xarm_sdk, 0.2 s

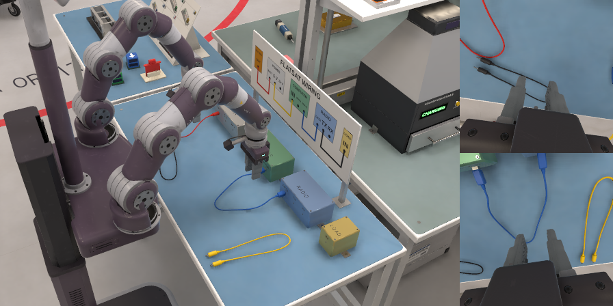R 478 -89 166, -2 0 -100, 3 -100 -1, 32. L 415 243 180, 0 0 -100, 3 -100 0, 32. Base. Camera -146 -1153 1349, 34 66 -67, 90 -44 1
right.set_servo_cartesian([477.7, -89.1, 166.3, -179.7, 1.2, 1.5])
right.set_gripper_position(287)
left.set_servo_cartesian([415.3, 242.6, 179.6, 179.9, -0.2, 1.7])
left.set_gripper_position(287)
base.move(0.0, 0.0, 0.0)

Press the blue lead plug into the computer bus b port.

right.set_servo_cartesian([475.1, -90.2, 167.5, -179.7, 1.1, 1.5])
left.set_servo_cartesian([412.8, 241.5, 181.0, 179.9, -0.3, 1.7])
base.move(-0.1, -0.1, 0.0)
